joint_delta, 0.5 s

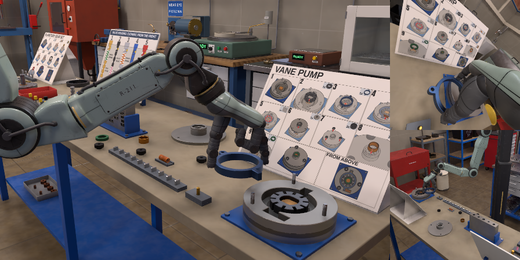R joints -21 11 106 -2 -80 4, 601 211 108, 0 1 -100, 96 29 0, 70, tips 19 -5 149, 20 116 150, 8 54 76, -14 52 67. Torso joints 693. Base. Camera 622 -575 430, -14 94 -31, 99 15 0

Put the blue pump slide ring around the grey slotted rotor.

R476529471358462708485t501521502i501480502m500500500r500500500
